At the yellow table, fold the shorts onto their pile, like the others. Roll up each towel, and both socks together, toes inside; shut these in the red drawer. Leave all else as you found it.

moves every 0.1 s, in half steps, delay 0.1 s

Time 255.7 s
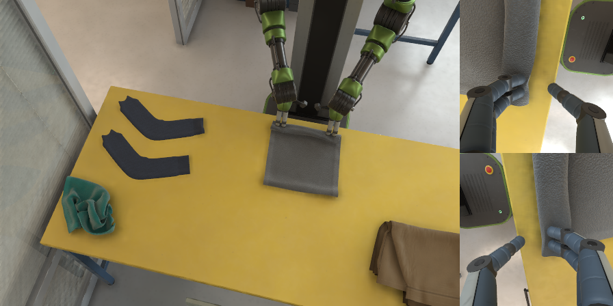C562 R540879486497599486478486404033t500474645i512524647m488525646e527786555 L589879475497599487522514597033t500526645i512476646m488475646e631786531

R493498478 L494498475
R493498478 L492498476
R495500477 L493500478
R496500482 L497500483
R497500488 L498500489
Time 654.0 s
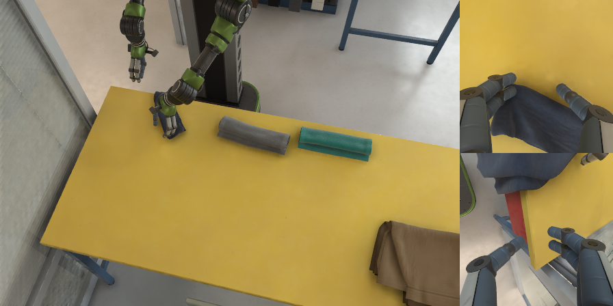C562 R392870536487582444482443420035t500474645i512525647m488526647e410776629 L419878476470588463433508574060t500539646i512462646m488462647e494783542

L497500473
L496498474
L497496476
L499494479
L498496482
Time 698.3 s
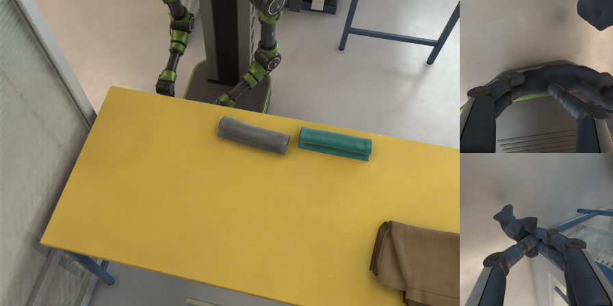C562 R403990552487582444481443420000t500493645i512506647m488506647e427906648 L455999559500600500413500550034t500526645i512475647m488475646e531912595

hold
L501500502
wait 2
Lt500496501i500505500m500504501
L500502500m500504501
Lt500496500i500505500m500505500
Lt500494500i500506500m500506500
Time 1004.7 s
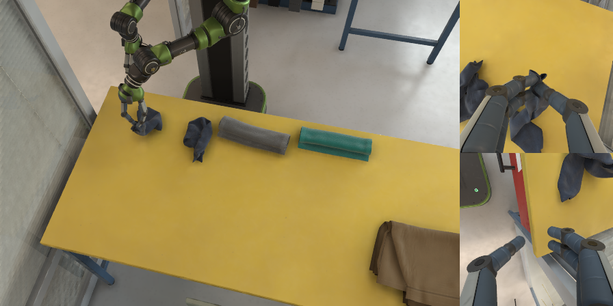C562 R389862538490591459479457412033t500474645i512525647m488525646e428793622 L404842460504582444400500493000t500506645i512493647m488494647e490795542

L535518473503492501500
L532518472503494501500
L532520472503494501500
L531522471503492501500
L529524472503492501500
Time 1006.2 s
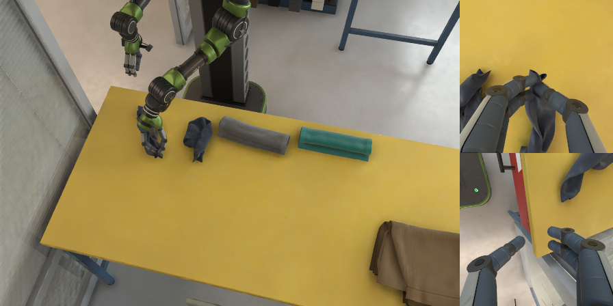C562 R389862538490591459479457412033t500474645i512525647m488525646e429793623 L422860441512587452403501476000t500506645i512493647m488494647e491793533

L521530470504492502500
L521532470506492501500
L520532471506492501500
L516528473
L516526476503494501500
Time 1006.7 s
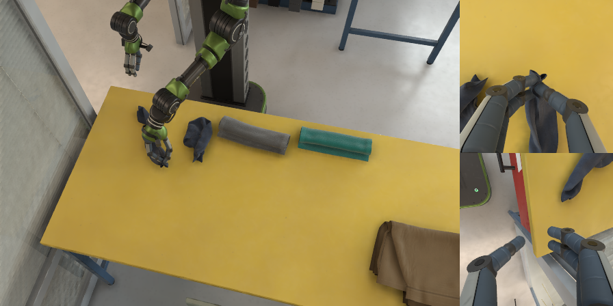C562 R389862538490591459479457412033t500474645i512525647m488525646e429793623 L426866435513589456404500472000t500506645i512493647m488494647e489790528

L513522480503494501500
L512520485503494501500
L510516486
L508514490501498502500
L506510491501498502500
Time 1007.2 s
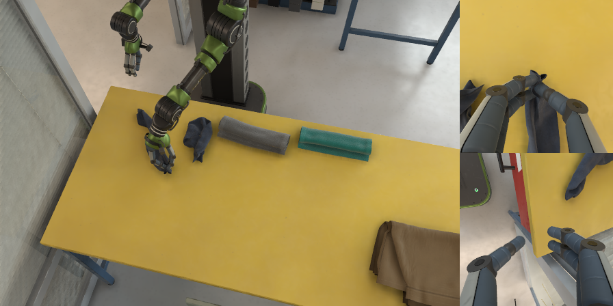C562 R389862538490591459479457412033t500474645i512525647m488525646e429793623 L428871431515590458405501468000t500506645i512493647m488494647e487787522

hold
hold
hold
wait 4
L500498500
hold
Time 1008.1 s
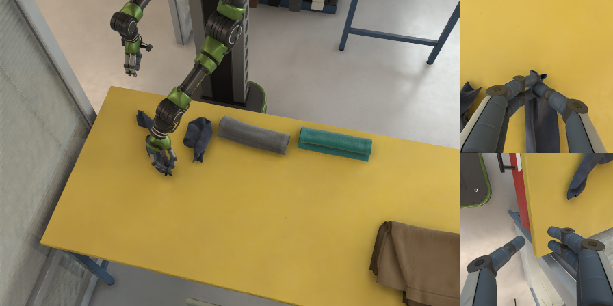C562 R389862538490591459479457412033t500474645i512525647m488525646e429793623 L429872430514590459405500468000t500506645i512493647m488494647e486786521

hold
hold
R503498493
R505498485
R507500474
R509500466 L501498502
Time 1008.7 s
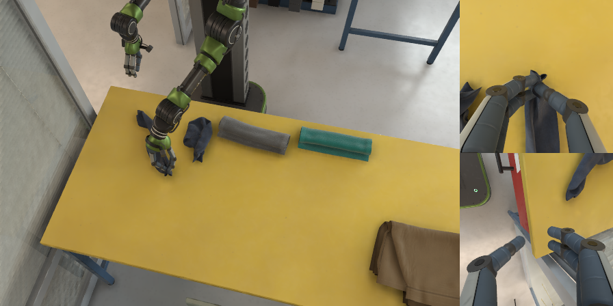C562 R390862536490591459479457412033t500474645i512525647m488524646e428793622 L429872430514590458405500468000t500506645i512493647m488494647e486786520

R511502453497500499500
R512502445
R515506438496500500500
R517506437
R516510435496500500500
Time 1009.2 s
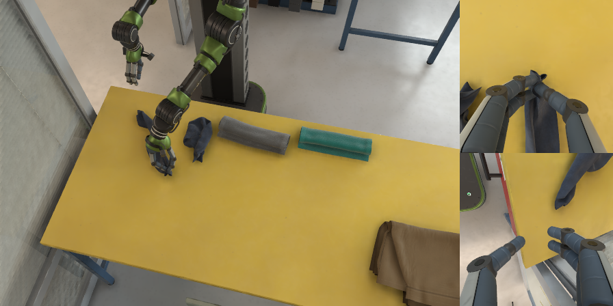C562 R392863524490590457479456413033t500474645i512525647m488525646e420797615 L429872430514590458405500468000t500506645i512493647m488494647e486786520

R514510437
R514512439496498500500
R514512439
R512514440496500500500
R513516442
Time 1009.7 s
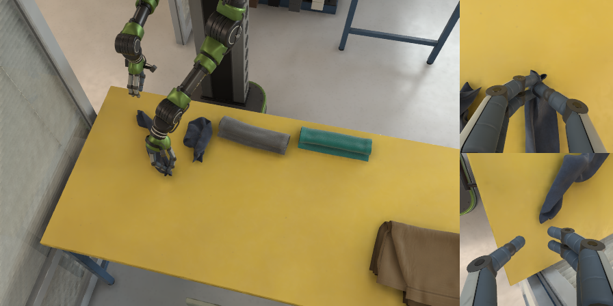C562 R395865512490589455480454413033t500474645i512525647m488525646e416799607 L429872430514590458405500468000t500506645i512493647m488494647e486786521

R512522445497500502500
R511528446497500502500
R510534449496500500500
R509538451496500500500
R508536460
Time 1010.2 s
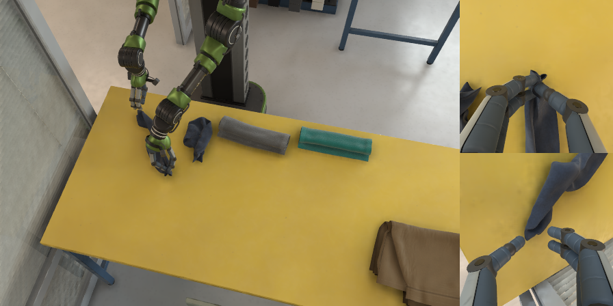C562 R397871500489588453480452415033t500474645i512525647m488525646e413801597 L429872430514590458405500468000t500506645i512493647m488494647e486786521

R506532465
R506526475498500501500
R505520482
hold
R502504496
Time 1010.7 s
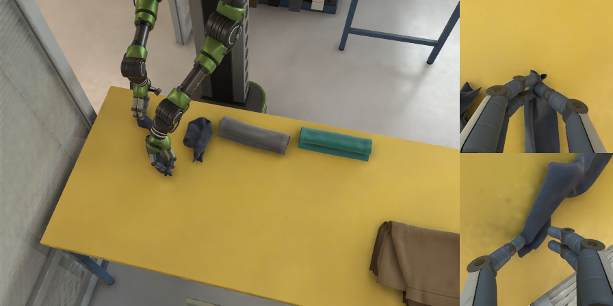C562 R398877494489587452480451415033t500474645i512525647m488525646e412802590 L429872430514590458405500468000t500506645i512493647m488494647e486786521

hold
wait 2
R501492502500502500500
R501484502503506498500
R502474503506512498500
R502466503510516496500
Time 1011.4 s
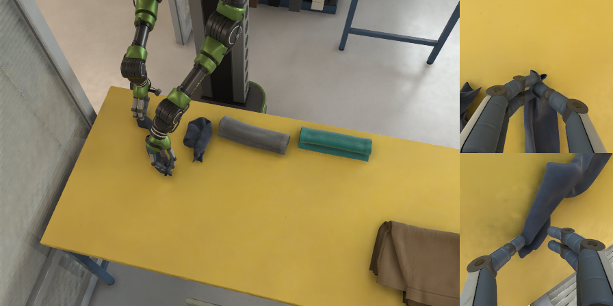C562 R398876494488587453478452415033t500474645i512525647m488525646e411802589 L429872430514590459405500468000t500506645i512493647m488494647e486786521

R502458503513522494500
R503458505515526493500
R502464503516528492500
R505476504516528492500
R504486502513520494500
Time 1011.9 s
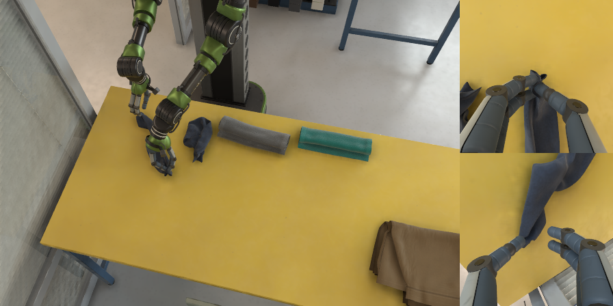C562 R398869495485593465460462416033t500474645i512525647m488525646e411802585 L429872430514590458405500468000t500506645i512493647m488494647e486786521

hold
hold
hold
hold
R504498502505512497500t500491500i500508500m500509500
R508496502510522494500t500483500i500517500m500517500
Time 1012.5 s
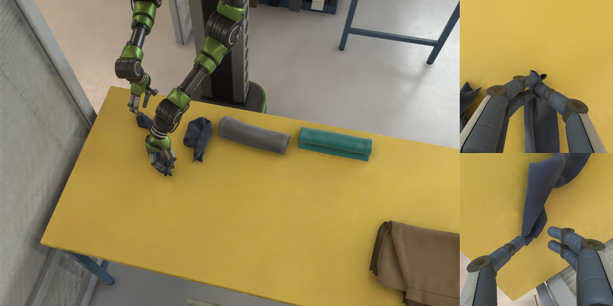C562 R399868495484594469456466417034t500474645i512525647m488525646e411802583 L429872430514590458405500468000t500506645i512493647m488494647e486786521

R513494501514530489500t500476500i500524500m500524500
R516492499516534488500t500477500i500524500m500524500
R517494501516534488500
R519494500515534486500
R520494502515534486500
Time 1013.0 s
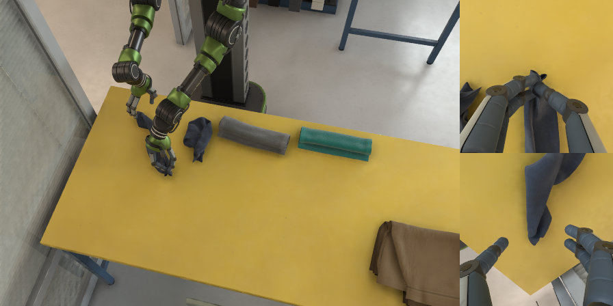C562 R401867495486597481438476425089t500446646i512552647m488552647e410801578 L429872430514590459405500468000t500506645i512493647m488494647e486786521

R520496502514534484500
R519496500514532484500t500499500
R518498498513532483500
R516498499513530483500
R513496499512530481500
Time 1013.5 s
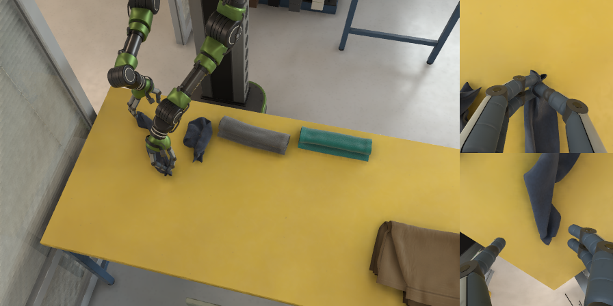C562 R405867495493600494420491441094t500444646i512555647m488555647e409801573 L429872430514590458405500468000t500506645i512493647m488494647e486786521

R509498499510528482500
R506498498509528480500
R504502495509528480500
R501504494509528477500
R499508491508526476500
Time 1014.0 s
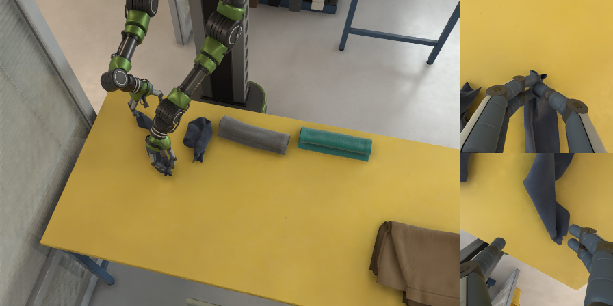C562 R407867495507600502409507459095t500443646i512555647m488555647e407800570 L429872430514590458405500468000t500506645i512493647m488494647e486786521

R498510489507526474500
R499510487507526474500
R499510487506526475500
R497510488505522478500
R498510489503518479500
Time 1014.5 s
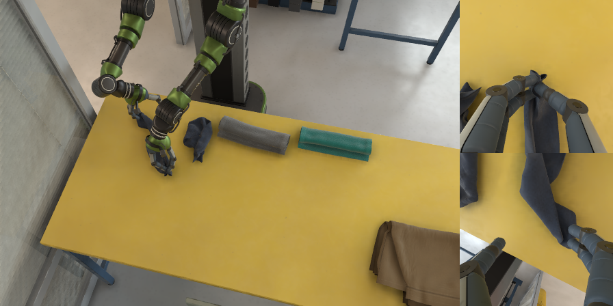C562 R407869492527596505406528479095t500443646i512555647m488555647e403799564 L429872430514590458405500468000t500506645i512493647m488494647e486786521

R497508492502514485500
R498506494501512487500
hold
hold
hold
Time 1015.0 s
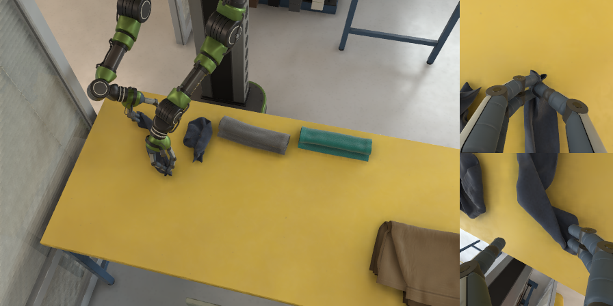C562 R407871490537593504408537488095t500443646i512555647m488555647e401798562 L429872430514590458405500468000t500506645i512493647m488494647e486786521

hold
R503504501
R504510500
R506516498
R506518498
R506516498
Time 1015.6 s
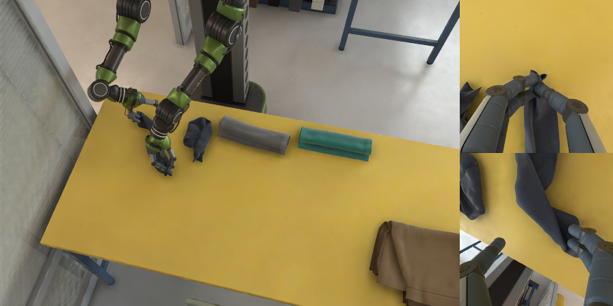C562 R407873490537593504408538488095t500443646i512555647m488555647e401797561 L429872430514590458405500468000t500506645i512493647m488494647e486786521

R504514500
R504510500501500502500
hold
hold
R501500502500500500500
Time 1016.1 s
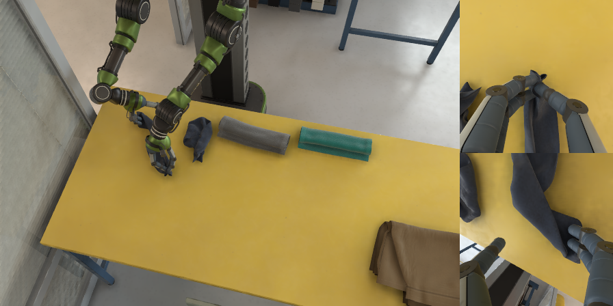C562 R408875489537593505408537489095t500443646i512555647m488555647e400797559 L429872430514590458405500468000t500506645i512493647m488494647e486786521

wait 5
Ri500501499
hold
hold
hold
R504500502
hold
Ri500500501
R501500502
hold
hold
hold
R501500502500502500500m500501500
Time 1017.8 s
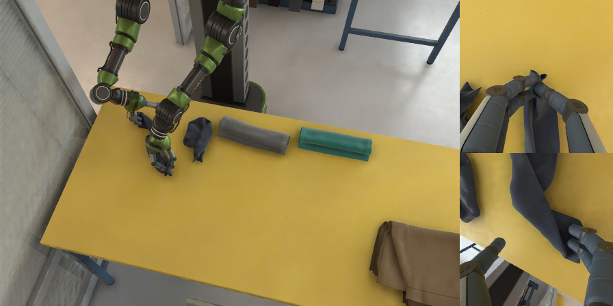C562 R408876489537593505408537489095t500443646i512556647m488555647e400797559 L429872430514590458405500468000t500506645i512493647m488494647e486786521

R501500502500506500500 L502498503
R502500503499510498500 L502500503
R502500503499514498500i500500499 L503500505
R504500502500518500500 L504500507
R504500502500522500500 L504500507
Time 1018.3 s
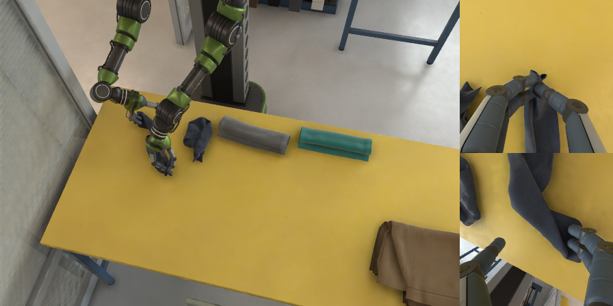C562 R408876489537593502407537494094t500443646i512555647m488555647e401798561 L429872430514590458405500468000t500506645i512493647m488494647e486786521

R505500504500524500500 L504502507
R505500504500526500500 L506502506
R505500504500526500500 L506502506
R505500504500526500500 L505502504
R507500503500526500500 L505502504
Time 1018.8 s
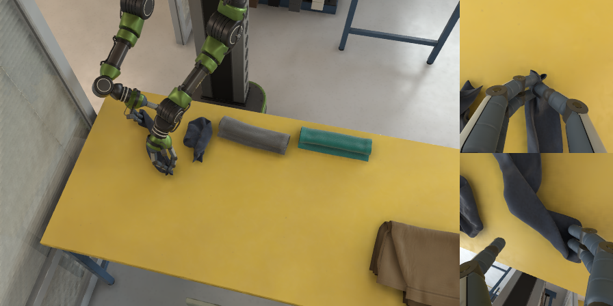C562 R408876490536593496407536510095t500443646i512555646m488555647e403799568 L430873431514590459405500468000t500506645i512493647m488494647e487787522

R507500503500528500500 L504502502
R508500505498528501500 L506502501
R508500505498526501500
R508500505500526500500 L506500501501498502500
R508500505500526500500 L506502501
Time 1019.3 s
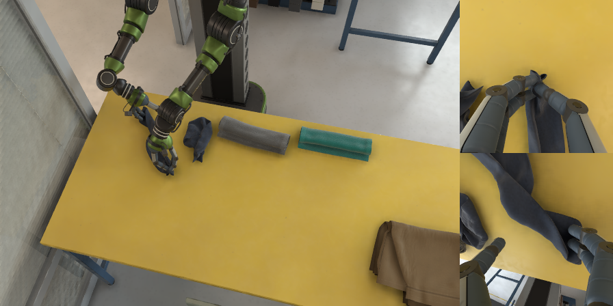C562 R409876490534593489411536529095t500443646i512555646m488556647e407801577 L430874431514590459405500467000t500506645i512493647m488494647e487787522

R508500505500526500500 L506502501
R508502505501526502500 L506502501
R508500505501526502500 L506500501500498500500
R509500504501524502500 L506502501
R510500505500524500500 L507502500503496501500
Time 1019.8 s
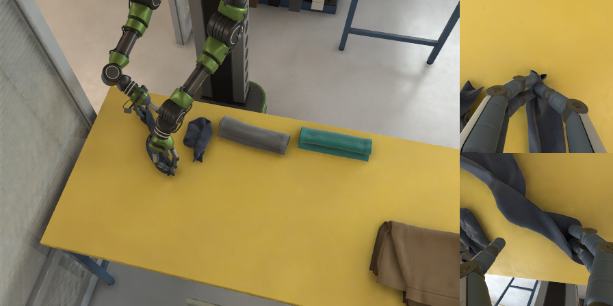C562 R410876491530594484418534546095t500443646i512555646m488556647e410802584 L431875431515590459406500466000t500506645i512493647m488494647e488787522

R510500505500524500500
R511502507501526502500 L507500500
R511502507499526503500 L507502500500498500500
R513502509500526504500 L507502500500498500500
R515502509502526503500i500501501
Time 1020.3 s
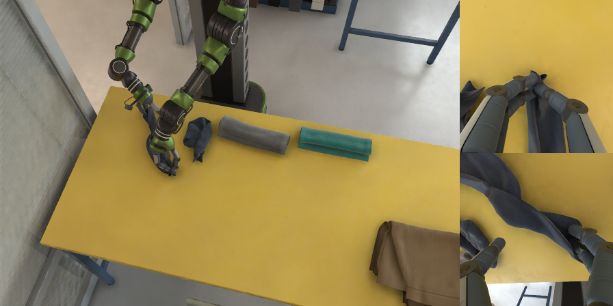C562 R412876491526594480426533559095t500443646i512555646m488556647e412802589 L432875431515591460406500465000t500506645i512493647m488494647e488787521

R515502509502526503500 L506500498501498502500
R518502510501526502500
R518502510501526502500 L507500500
R518502510501526502500 L507500500500498500500
R518502510504526502500 L507502500
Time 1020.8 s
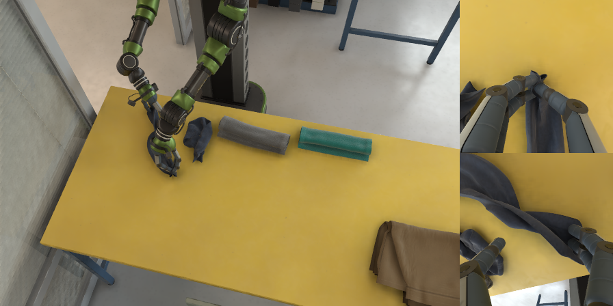C562 R415877493519595477439530573095t500443646i512555647m488556647e414801598 L433876430515591461407500464000t500506645i512493647m488494647e488787521

R518502510504526502500 L506502498500498500500
R520502509504526502500i500501500
R521502508504526502500i500501499 L505500497503498501500
R523502507504524502500 L505500497
R523502507504524502500 L505500497
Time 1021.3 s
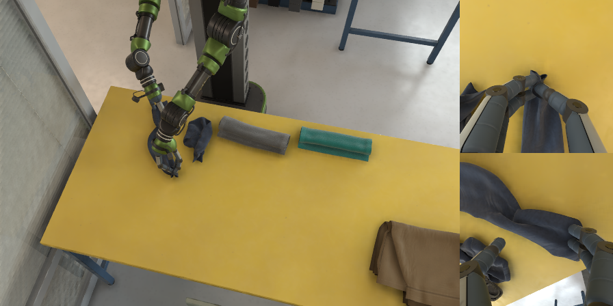C562 R418877495514597478452526584095t500443646i512555647m488556647e413800603 L434876430515591462407500462000t500506645i512493647m488494647e488786520

R523502507504524502500 L505500497500498500500
R525502506506524501500
R522502505504522502500 L504498500500498500500
R521502503503518501500 L504498500
R517500504501514502500
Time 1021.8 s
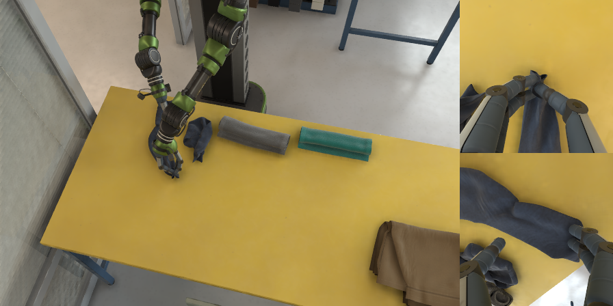C562 R423878496508598480466522592095t500443646i512556646m488556647e411800605 L435877429516591463408500461000t500506645i512493647m488494647e487785519

R514500503501510502500
Ri500499501 L503500501
R506500501500504500500m500500499
hold
hold
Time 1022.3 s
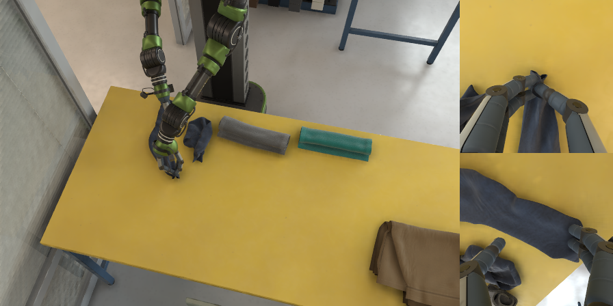C562 R425878496506598480472521594095t500443646i512556647m488555646e410800605 L435877429516591463408500461000t500506645i512493647m488494647e487785519

hold
Rm500500501
R501498502
R501494502 L500500500501498502500
R501492502 L502502499504498502500
R501488502 L502504499507498503500
R501486502 L503504501507498503500
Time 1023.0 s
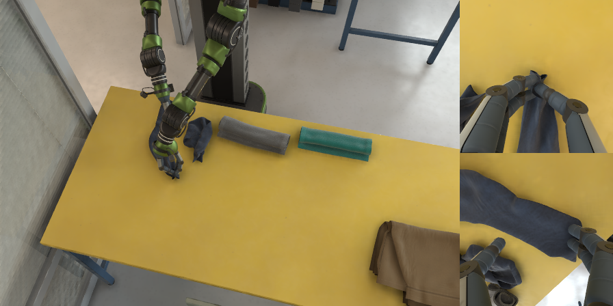C562 R425877496506598480472521594095t500443646i512555647m488555647e410800606 L435877429515592465408500460000t500506645i512493647m488494647e487784517

R501484502 L503504501508498505500
R501486502 L503504501508498505500
R501486502 L504506500508498505500
R501486502 L503506501507500503500
R501488502 L503504501507500503500
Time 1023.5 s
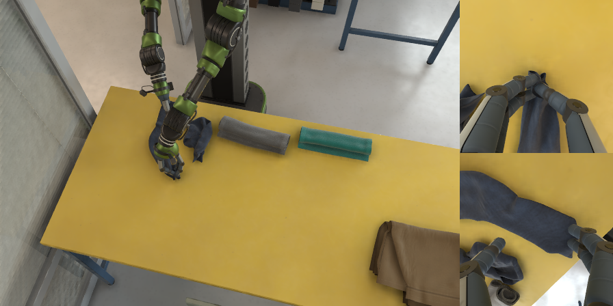C562 R425874496506598480472521594095t500443646i512555647m488555647e410800606 L435879428513594469409500459000t500506645i512493647m488494647e486783515

R501490502
L503500501
hold
hold
hold
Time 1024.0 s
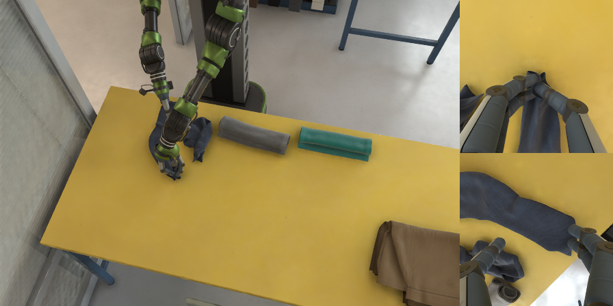C562 R425873496506598480472521594095t500443646i512555647m488555647e409799607 L435879428512595472409500459000t500506645i512493647m488495647e486781513

R501498502500498500500 Lt500484492i500513494m500512494
R499496503501496502500 Lt500495496i500503497m500502497
R498492504503494501500 Lt500517500i500483500m500482500
R496488505504492502500 Lt500530501i500474500m500470501
R496488505504490502500 Lt500533501i500470500m500470501
R494488506504488502500 Lt500521500i500480500
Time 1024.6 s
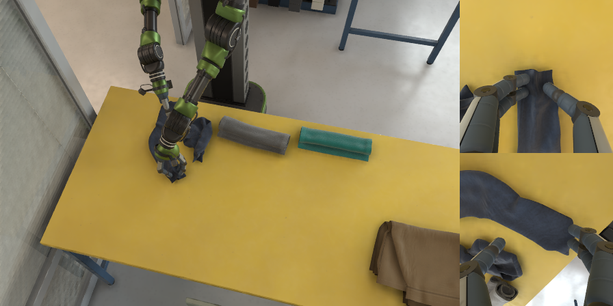C562 R424872496506598482468519593095t500443646i512555647m488555647e410800607 L435880428512595472409500459032t500525646i512476647m488475647e486781512

R494488506506488501500
R494486506506488501500 Lt500502500
R494486506507488503500 L502498503i500499500m500499500
R495488508505488504500
R495488508505488504500 L502500503
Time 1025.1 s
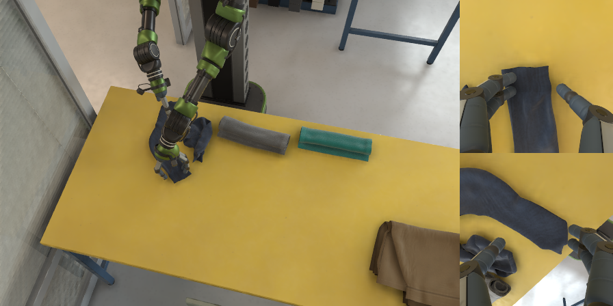C562 R423869498506599486460515590095t500443646i512555647m488555647e411800606 L435880428512595472409500459060t500539646i512462647m488462647e486781513

R494488506504488502500
R496486505504488502500
R494486506506490501500
R494488506507490503500
R494488506504490502500
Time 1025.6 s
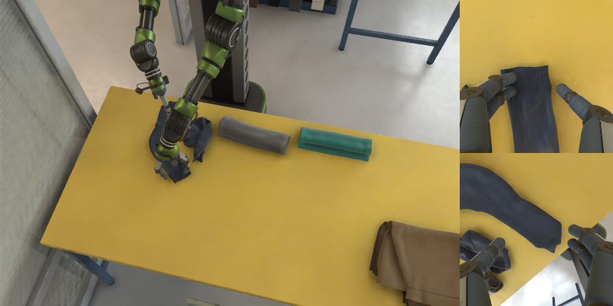C562 R421867499505599490452511587095t500443646i512555647m488555647e411800605 L436880428512595472409500459060t500539646i512462647m488462647e486781512

R496490505504490502500
R499492506
R499494503503496501500
hold
R501498502
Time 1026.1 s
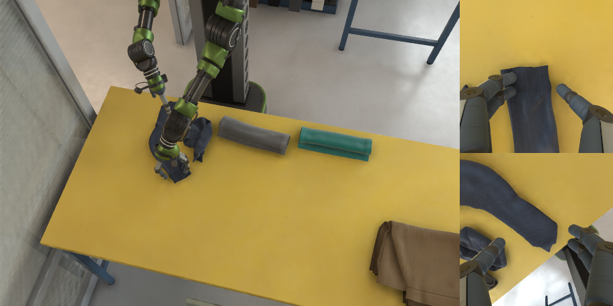C562 R420865499505600493448509585095t500443646i512555647m488555647e412800604 L436880428512595472409500459060t500539646i512462647m488462647e486781512

hold
hold
R503498501500498500500t500508500i500493500m500492500 L502492503
R503496501501496502500t500512500i500489500m500488500 L502486503
R505492497501492502500t500512500i500489500m500489500 L502480503499502498500
R504490495501490502500t500511500i500489500m500488500 L503474505
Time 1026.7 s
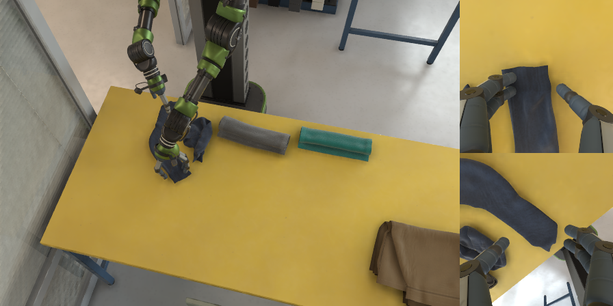C562 R421865499505600493446508584078t500452646i512548647m488547647e412800604 L436879428512595471409500459060t500539646i512462647m488462647e486782513

R507488493501488502500t500512500i500489500m500488500 L503468505496504498500
R508488490504488502500t500512500i500488500m500488500 L507464507496504498500
R511486488502486503500t500502500i500499500m500499500 L509460506496506498500
R514486484502484503500t500507499i500494499m500494499 L511458507497506499500
R517488482500480504500t500501500i500499500m500499500 L516458506497506499500
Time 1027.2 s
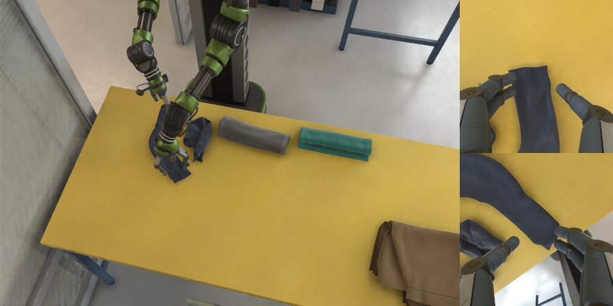C562 R422862497503600495438506578052t500465646i512535647m488534647e411801600 L437871429513594469407500463060t500539646i512462647m488462647e491788520

R520488475500480507500t500508499i500494499m500494499 L519460507497508499500
R523488473496478509500t500501500i500497500m500498500 L526464507499508498500
R524488471495478510500t500505499i500496499m500496499 L532466506499508498500
R525490468493478511500t500499500i500499500m500500501 L539466506497506499500
R526492467493478511500 L545468507497506499500
